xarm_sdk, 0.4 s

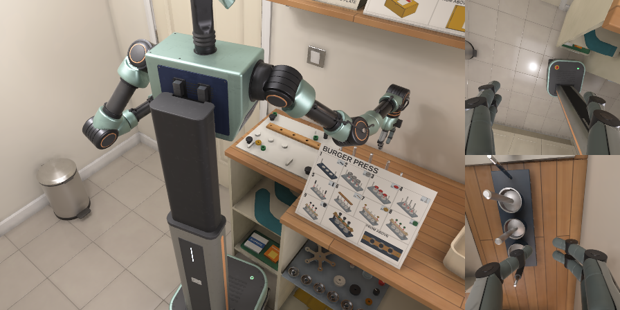R 513 -552 152, 1 0 -100, 97 -23 1, 31, tips 0 -24 145, 12 24 146, -12 23 147. L 215 282 127, 0 0 -100, 0 -100 0, 126, tips 0 75 145, 12 -74 147, -12 -74 147. Base. Camera -867 -537 1203, 67 33 -66, 42 -91 -3
right.set_servo_cartesian([513.3, -552.3, 152.4, 179.3, 0.1, 76.5])
right.set_gripper_position(208)
right.move_thumb(0.0, -24.4, 144.9)
right.move_index(11.5, 23.8, 146.4)
right.move_middle(-11.5, 23.5, 146.6)
left.set_servo_cartesian([215.3, 282.0, 126.7, -180.0, -0.1, 0.0])
left.set_gripper_position(850)
left.move_thumb(0.0, 75.1, 145.4)
left.move_index(11.5, -74.1, 146.5)
left.move_middle(-11.5, -74.1, 146.5)
base.move(0.0, 0.0, 0.0)

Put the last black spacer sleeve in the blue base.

right.set_servo_cartesian([547.9, -464.2, 144.7, 180.0, 0.3, 76.5])
right.move_thumb(0.0, -24.5, 144.9)
right.move_index(11.5, 23.9, 146.4)
right.move_middle(-11.5, 24.0, 146.6)
left.set_servo_cartesian([215.0, 282.2, 126.7, -180.0, -0.1, -0.1])
base.move(-0.1, -0.1, 0.0)
